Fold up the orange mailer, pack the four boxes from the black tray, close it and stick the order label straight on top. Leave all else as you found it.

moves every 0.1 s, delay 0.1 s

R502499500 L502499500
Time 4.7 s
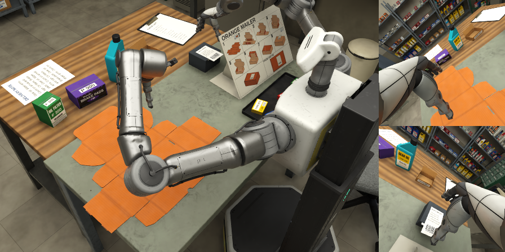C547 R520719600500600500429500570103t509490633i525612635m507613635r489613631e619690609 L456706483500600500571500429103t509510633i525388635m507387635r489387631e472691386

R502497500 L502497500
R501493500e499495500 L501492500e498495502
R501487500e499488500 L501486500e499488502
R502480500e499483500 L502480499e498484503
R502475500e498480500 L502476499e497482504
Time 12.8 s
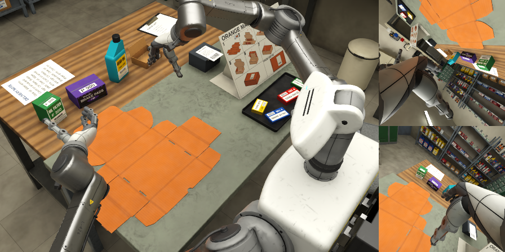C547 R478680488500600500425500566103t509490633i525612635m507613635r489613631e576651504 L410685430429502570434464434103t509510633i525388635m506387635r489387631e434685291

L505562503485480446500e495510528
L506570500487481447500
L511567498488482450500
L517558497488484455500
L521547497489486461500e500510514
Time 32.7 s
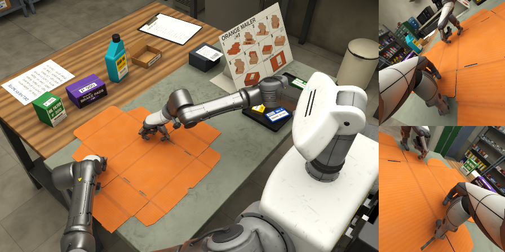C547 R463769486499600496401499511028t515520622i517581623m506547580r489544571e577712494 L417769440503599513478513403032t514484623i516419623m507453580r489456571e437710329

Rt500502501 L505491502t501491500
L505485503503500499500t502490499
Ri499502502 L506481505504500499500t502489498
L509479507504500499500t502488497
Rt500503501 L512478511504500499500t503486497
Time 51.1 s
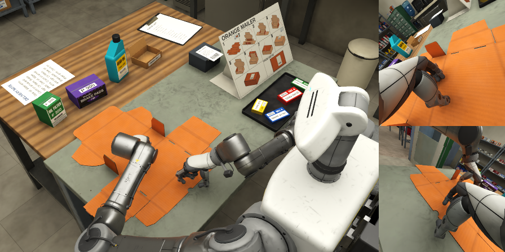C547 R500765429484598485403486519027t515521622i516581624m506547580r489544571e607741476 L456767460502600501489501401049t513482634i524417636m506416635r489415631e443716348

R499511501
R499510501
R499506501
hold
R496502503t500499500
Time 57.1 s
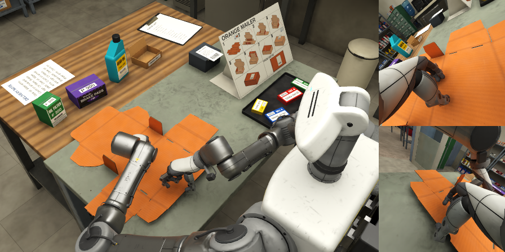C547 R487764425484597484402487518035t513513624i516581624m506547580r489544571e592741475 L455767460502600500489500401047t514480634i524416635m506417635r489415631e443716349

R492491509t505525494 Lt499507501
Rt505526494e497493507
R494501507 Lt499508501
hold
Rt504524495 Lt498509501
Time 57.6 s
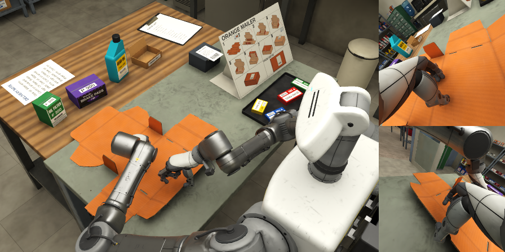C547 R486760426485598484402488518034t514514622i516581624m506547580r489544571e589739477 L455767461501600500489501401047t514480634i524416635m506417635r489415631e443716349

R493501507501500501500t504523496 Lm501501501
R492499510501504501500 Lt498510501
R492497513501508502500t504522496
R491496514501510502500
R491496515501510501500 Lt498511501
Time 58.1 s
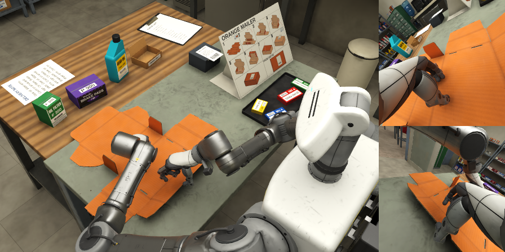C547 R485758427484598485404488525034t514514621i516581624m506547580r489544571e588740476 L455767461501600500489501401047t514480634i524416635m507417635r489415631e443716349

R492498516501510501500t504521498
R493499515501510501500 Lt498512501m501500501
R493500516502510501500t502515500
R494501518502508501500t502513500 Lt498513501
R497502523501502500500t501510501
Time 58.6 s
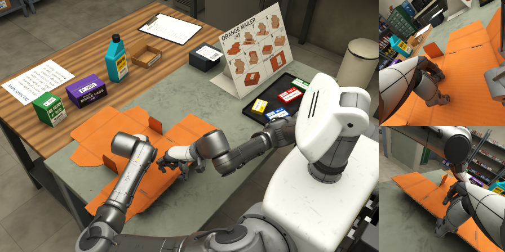C547 R483754432480597489411487543024t516523619i516581624m506547580r489544571e584742472 L455766460502600500489501401047t514480634i524416635m507417635r489415631e443716349

R499500527500494500500t501505502e516484522 Lt498514500
R501496529500487501500t500501501e521475530
R501497529500483501500t500499501e523471531 Lm500498501
R497499528500482501500t500498500 Lm500497502
R493501527500483501500t500498500 Li501500500m500496502
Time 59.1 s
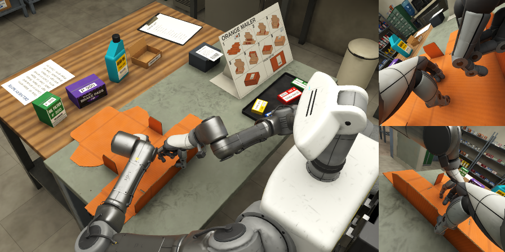C547 R482754445482598488406487531020t516528622i516581624m506547580r489544571e591734482 L455767461502600500489500401048t513482634i524417635m507419635r489415631e443716349

R491505523500489501500t500498500 Lt498513501
R490507519t500498500
R492509515 Lm500495502
R494509512t500499500
R496508509500500500500t500499500
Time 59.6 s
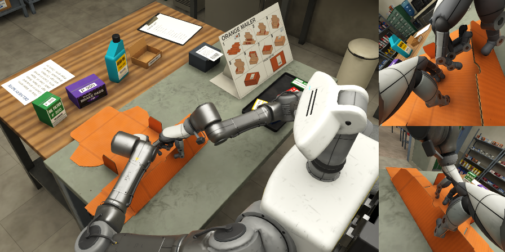C547 R478757456484598485402486515026t515522622i516581624m506547580r489544571e594726489 L455767461502600500489500401048t513481634i525416635m506418635r489415631e443715349

R497506506 Li499500500m500495502
R498503504t500499501 Lm501494502
R500500501t500499501 Lt498514501
R506491491
R512482480 Lt497515500m500494502
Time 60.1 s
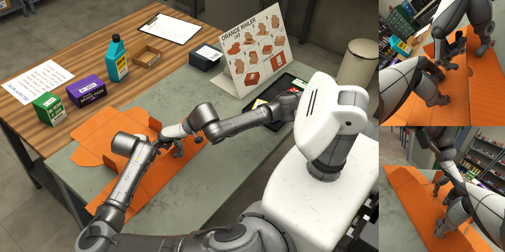C547 R477759458484598485402487515027t515521622i516581624m506547580r489544571e594726489 L455767461502600500489500401047t513481634i525416635m507417635r489415631e443715349

R514476476 Lm500493502
R515473476 Lt498515500
R514469479 Li501499500m500492502
R512469483
R507480491 Lt497516500m500491502
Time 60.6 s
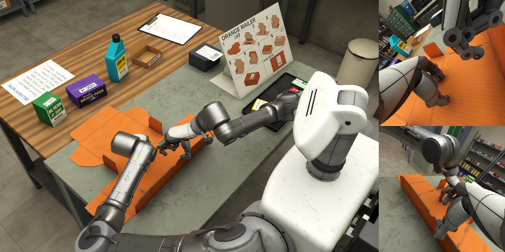C547 R485746446483597485402486515028t515520622i516581624m506547580r489544571e594725490 L455767461502600500489500401048t513481634i524417635m506418635r489415631e443715349

R502493497
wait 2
Lm501490503
hold
R500499499 Lt497517501
hold
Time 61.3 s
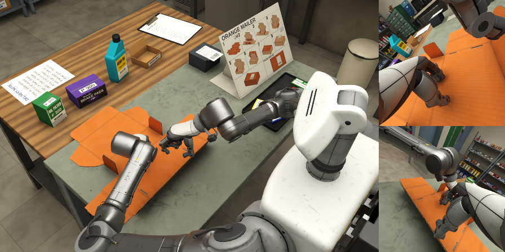C547 R487741444484598485402486515028t515520622i516581624m506547580r489544571e593723491 L455767461502600500489500401048t513481634i525416635m507418635r489415631e443715348

R499499499 Lm500489503
hold
hold
R503499504499503493500t500498500i500502500 Lt497518499
R506497507499506486500t499495504i500505504 Lm500489502
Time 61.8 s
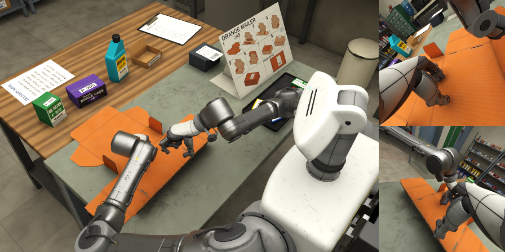C547 R487741444484598485402486515028t515520622i516581624m506547580r489544571e592723491 L455766461502600500489500401048t513481635i525416635m507417635r489415631e443715349

R507496508500507483500t498492507i500508507
R507497508500507483500t497489510i500508509e478476510 Lt499503500i499502500m500497501
R507497508500507483500t498490507i500506507 Lt500493499i499505499m500501500
R507497509500507483500t498490503i500510504 Lt501486499i499509499m500504500
R507497509499507483500t499492501i500511502 Lt501483498i499511499m500505500
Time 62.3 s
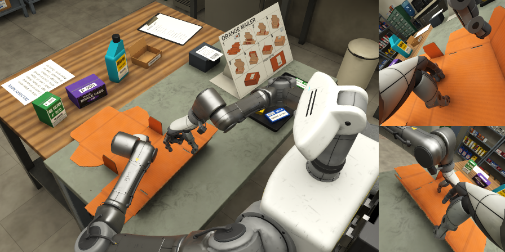C547 R492739448510598484405515528046t512507633i516593634m506547580r489544571e583712496 L455767461502600500489501401049t513482633i525415635m506416635r489415631e443716348

R507500509499507483500t499494500i500508500 Lt501486499i500506500
R507506509500506483500 Lt500489499i500499500m500505500
R507514508500506484500e487485503 Lt500493500i500496501m500503501
R505530505500504490500e496492502 Lt500496500i500495500
R500543504500502496500e503509497 Lt500497501i500496501m500502501
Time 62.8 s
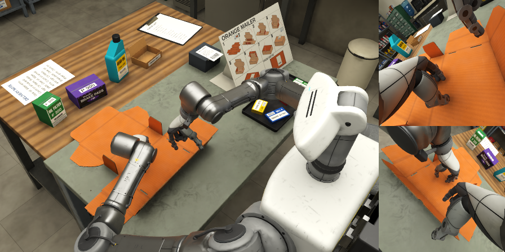C547 R497741452538590480418543539060t510499634i516604635m506547580r489544571e575704497 L455767460502600500489500401043t514479633i524424634m506416634r489415631e443716348

R489542510 Lt500498501i500495501
R480532517 Lt500499501m500501501
R482519514
R490509508 Lt500500501i501496501
R495506504 Li501495501
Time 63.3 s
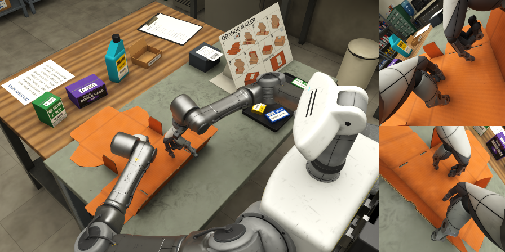C547 R492759458542588479421547540062t510496633i516604635m506547580r489544571e573708495 L455767460502600500489500401044t514480633i524422635m506416634r489415631e443715348

R498508503t500503501
R499510501 Lt500501500
R500511501t501506501
hold
Rt501505501i501505500 Lm500500501
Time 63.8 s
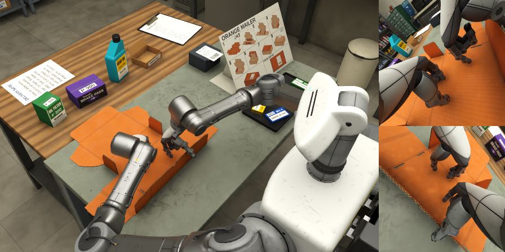C547 R490761459539590480420544540061t510496633i516600636m506547580r489544571e573710494 L455767460502600500489501401044t514480633i524422635m506416634r489415631e443716348

Ri501506500
Ri501507500
Ri501508499
Ri501509498 L502515497
Ri501510498 L498497497499497499500
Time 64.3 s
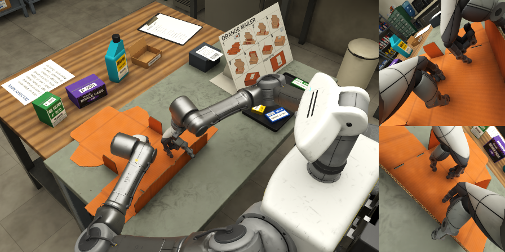C547 R490761459538590481419543541057t510499634i516599637m506547580r489544571e573710494 L455767460502600501489501401044t514480633i524422635m506416635r489415631e443716348

Ri501511497 L493475496499495499500e491486497
Ri501513497 L488456492t500502501i500498500
Ri500515497 L487450484
Ri500516497 L491455474503502499500
Ri500516497 L496463466507506498500
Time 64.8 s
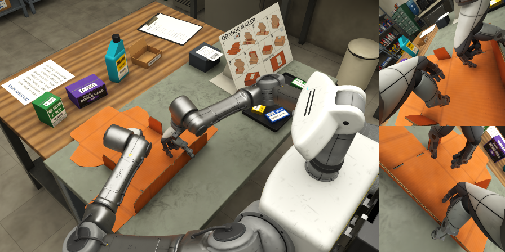C547 R490761460538590480419543541056t510500634i517598636m506547580r489544571e573710494 L451752456503600500493501400049t513482634i525417636m506416635r489415631e438708343

Rt500501500i500517497 L502476461510509497500
Ri500517497 L507486459512511496500
R502509499t500500499i501518497 L510491458513513496500
Rt500499500i501519496 L510493459513513496500
Rt500499500i501520495 L510493459513512496500
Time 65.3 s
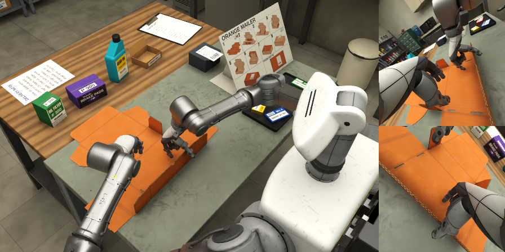C547 R490761459538590480419543541056t510500634i516599637m506547580r489544571e574710494 L453739436509598519477521405049t513482634i525417636m506416635r489415631e434704316

Ri501521494 L510493459513512496500
Rt500505501i500510498 L510494459513513496500
Rt501513501i501498500m500500497r500500498 L510495462513512496500
Rt501522500i501488500r500500497 L508499472511511495500
Rt501526499i502481500m500500496r500500497 L506503482509510493500
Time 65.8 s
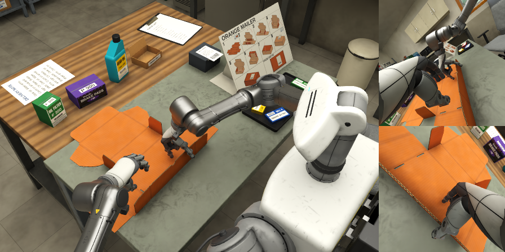C547 R489761459538590481419543541053t511503634i516597638m506547580r489544571e573710494 L459735415520589540459545421049t513482634i525417636m506416635r489415631e439699288

Rt499513500i501489501m500500497r500500497 L506505487508510493500
Rt499503499i501496499m500500497r500500497 L507507488508510493500
Rt498495500i500508499m500500497r500500497 L508512489509510493500
Rt498493500i500511499m500500497r500501497 L508519491508509494500
Rt499496497i500507499m500500497r500501497 L508529497505506496500e512527508
